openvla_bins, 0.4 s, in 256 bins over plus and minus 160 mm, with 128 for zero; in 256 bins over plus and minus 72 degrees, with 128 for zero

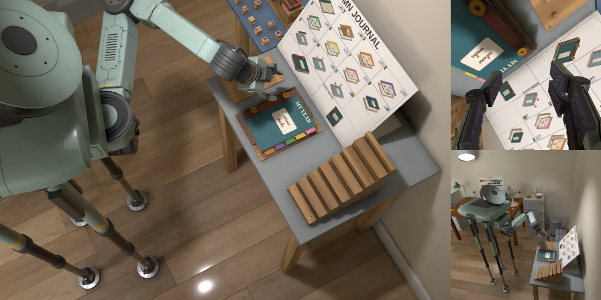R 132 -183 1433, 52 10 85, 11 -99 5, 60. Base. Camera 2198, -3 -37 -93

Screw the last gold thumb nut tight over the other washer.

120 127 116 133 138 124 128 128 128 128
